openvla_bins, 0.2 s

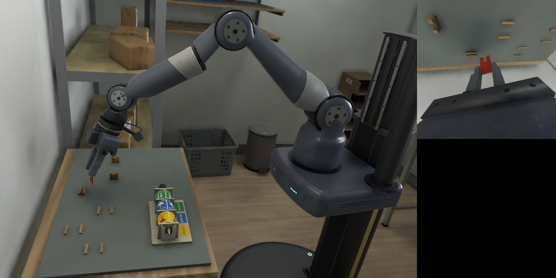R -328 83 950, -44 88 20, 49 42 -76, 24. Base. Camera 625, 9 -90 -43

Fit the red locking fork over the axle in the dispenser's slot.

148 129 115 130 102 115 0 128 128 128
